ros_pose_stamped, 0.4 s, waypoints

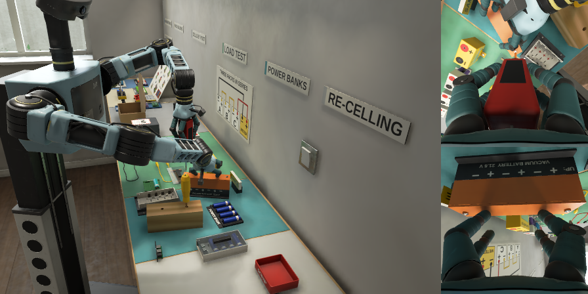R 479 176 110, 2 71 -71, -100 3 0, 70, tips 19 -43 131, 19 43 131, -19 43 131, -19 -43 131. L 395 172 254, 0 2 -100, -48 -88 -2, 35, tips 19 25 130, 19 -26 131, -19 -25 131, -19 24 130. Base. Camera 630 -996 762, -8 90 -42, 99 10 3
right_pose: {position: {x: 0.4787, y: 0.1762, z: 0.1105}, orientation: {x: -0.644, y: 0.662, z: 0.267, w: 0.274}}
right_gripper: {position: 0.0698}
right_thumb: {thumb_x: 0.0186, thumb_y: -0.0432, thumb_z: 0.1307}
right_index: {index_x: 0.0186, index_y: 0.0428, index_z: 0.1311}
right_middle: {middle_x: -0.0186, middle_y: 0.0428, middle_z: 0.1312}
right_ring: {ring_x: -0.0186, ring_y: -0.0428, ring_z: 0.1312}
left_pose: {position: {x: 0.3945, y: 0.1718, z: 0.2536}, orientation: {x: -0.969, y: 0.247, z: 0.003, w: 0.011}}
left_gripper: {position: 0.0347}
left_thumb: {thumb_x: 0.0195, thumb_y: 0.0248, thumb_z: 0.1297}
left_index: {index_x: 0.0186, index_y: -0.0261, index_z: 0.1308}
left_middle: {middle_x: -0.0186, middle_y: -0.0245, middle_z: 0.1306}
left_ring: {ring_x: -0.0186, ring_y: 0.0244, ring_z: 0.1304}
base: {forward: 0.0000, left: 0.0000, turn_left: 0.000}

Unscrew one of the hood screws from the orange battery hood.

right_pose: {position: {x: 0.4781, y: 0.1752, z: 0.1015}, orientation: {x: -0.644, y: 0.662, z: 0.267, w: 0.274}}
right_gripper: {position: 0.0704}
right_thumb: {thumb_x: 0.0186, thumb_y: -0.0434, thumb_z: 0.1307}
right_index: {index_x: 0.0186, index_y: 0.0434, index_z: 0.1311}
right_middle: {middle_x: -0.0186, middle_y: 0.0434, middle_z: 0.1311}
right_ring: {ring_x: -0.0186, ring_y: -0.0434, ring_z: 0.1311}
left_pose: {position: {x: 0.3941, y: 0.1712, z: 0.2540}, orientation: {x: -0.969, y: 0.247, z: 0.003, w: 0.011}}
left_gripper: {position: 0.0201}
left_thumb: {thumb_x: 0.0188, thumb_y: -0.0063, thumb_z: 0.1157}
left_index: {index_x: 0.0186, index_y: 0.0218, index_z: 0.0999}
left_middle: {middle_x: -0.0186, middle_y: 0.0212, middle_z: 0.1017}
left_ring: {ring_x: -0.0186, ring_y: -0.0203, ring_z: 0.1025}
base: {forward: -0.0001, left: 0.0001, turn_left: 0.000}
